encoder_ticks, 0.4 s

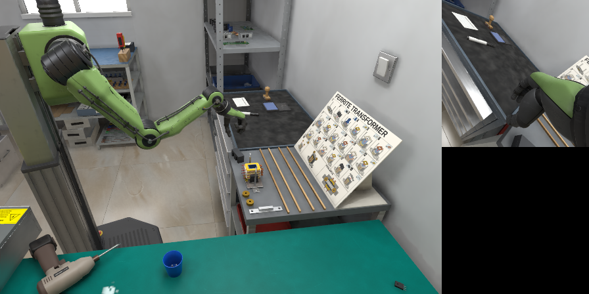R joints 28 -3 89 -79 -9, 626 -132 922, 3 -5 -100, 99 14 2, 36, tips 15 21 125, 24 72 126, 6 73 125, -10 40 66. Torso joints 757. Base. Camera 159 -1069 1519, 33 77 -54, 92 -40 -1
2361,2017,3065,1152,1949,36,15,21,125,24,72,126,6,73,125,-10,40,66,757,0,0,2048

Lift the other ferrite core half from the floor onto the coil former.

2362,2017,3064,1153,1949,36,15,21,125,24,72,126,6,73,125,-10,40,66,757,0,0,1949
